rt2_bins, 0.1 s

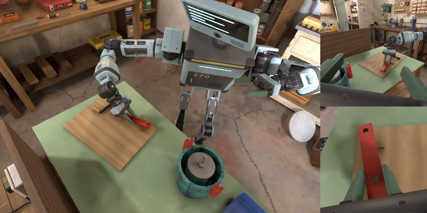R 437 -389 890, 12 60 -79, 98 -21 -1, 32. L 396 92 1192, 29 -95 -9, -93 -26 -27, 110. Base. Camera 1028 -171 1714, -65 -8 -75, -18 98 5

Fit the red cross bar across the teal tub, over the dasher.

0 136 136 140 128 129 123 255 128 128 128 128 128 128 0 128 128 128
